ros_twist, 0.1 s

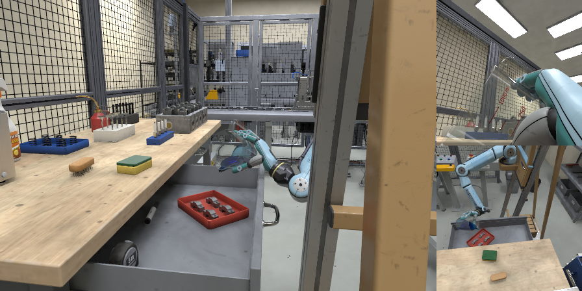R 545 404 186, 27 96 -13, 41 1 91, 96, tips 16 -16 122, 20 108 123, 3 106 125, -13 105 122, -28 102 104. Camera -429 310 420, 96 15 -21, 16 -99 0

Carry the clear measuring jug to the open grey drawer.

twist: {linear: {x: -0.007, y: 0.000, z: 0.000}, angular: {x: -0.05, y: -0.12, z: 0.00}}
gripper: {position: 0.093}
thumb: {thumb_x: 0.000, thumb_y: 0.000, thumb_z: 0.000}
index: {index_x: 0.000, index_y: 0.000, index_z: 0.000}
middle: {middle_x: 0.000, middle_y: 0.000, middle_z: 0.000}
ring: {ring_x: 0.000, ring_y: 0.000, ring_z: 0.000}
little: {little_x: 0.000, little_y: 0.000, little_z: 0.000}
